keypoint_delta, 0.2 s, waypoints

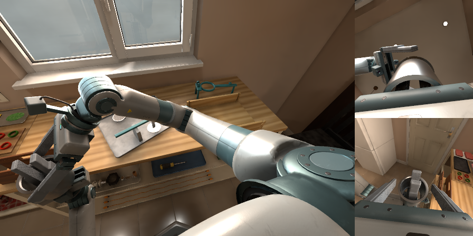R -341 354 148, -68 61 -40, -50 0 87, 118. L -339 313 149, 0 -100 0, -87 0 -49, 22. Base. Camera 676, 0 73 68, 100 0 0

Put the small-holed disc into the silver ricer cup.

R515488510499501500499500500 L500500500500499500500499500 B500500500
